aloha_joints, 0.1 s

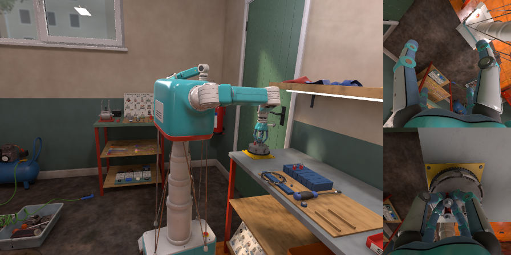R joints 88 26 -94 70 -82 70 23, 522 -81 85, 0 0 -100, -81 -59 0, 13, tips 0 -13 122, 14 0 123, 0 13 123, -12 0 122. L joints 53 93 -20 129 -64 106 -34, 299 363 330, 0 0 -100, 0 -100 0, 126, tips 0 73 123, 73 0 123, 0 -73 123, -73 0 123. Torso joints 466. Base. Camera -366 -1096 482, 36 90 -24, 93 -36 3
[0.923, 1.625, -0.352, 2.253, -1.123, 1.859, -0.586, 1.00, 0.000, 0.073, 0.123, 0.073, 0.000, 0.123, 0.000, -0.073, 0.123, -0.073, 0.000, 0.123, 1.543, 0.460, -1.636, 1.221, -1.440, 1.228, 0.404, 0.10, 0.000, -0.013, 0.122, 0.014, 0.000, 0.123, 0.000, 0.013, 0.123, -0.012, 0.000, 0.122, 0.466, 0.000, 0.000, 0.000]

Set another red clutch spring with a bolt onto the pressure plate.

[0.922, 1.626, -0.352, 2.253, -1.122, 1.858, -0.587, 1.00, 0.000, 0.073, 0.123, 0.073, 0.000, 0.123, 0.000, -0.073, 0.123, -0.073, 0.000, 0.123, 1.544, 0.460, -1.636, 1.222, -1.439, 1.228, 0.404, 0.00, 0.000, -0.012, 0.122, 0.013, 0.000, 0.123, 0.000, 0.012, 0.123, -0.012, 0.000, 0.122, 0.466, 0.000, 0.000, 0.000]
